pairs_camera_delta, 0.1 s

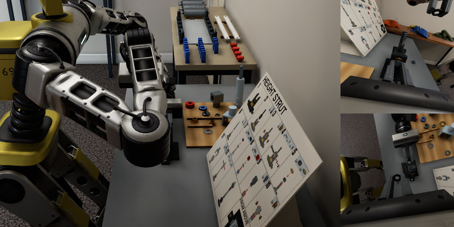R -74 -39 1110, -1 60 80, 100 -1 2, 19. L -15 48 1237, 2 66 -75, -100 1 -2, 16. Base. Camera 669, 0 -89 -46

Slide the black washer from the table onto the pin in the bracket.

R: position x=+18 y=-1 z=-11 rotation rx=+21.1 ry=-0.7 rz=+0.2 grip=-19 | L: position x=+0 y=+1 z=-2 rotation rx=+0.0 ry=+0.0 rz=-0.1 grip=-16 | base forward=+0 left=+0 turn_left=+0.0
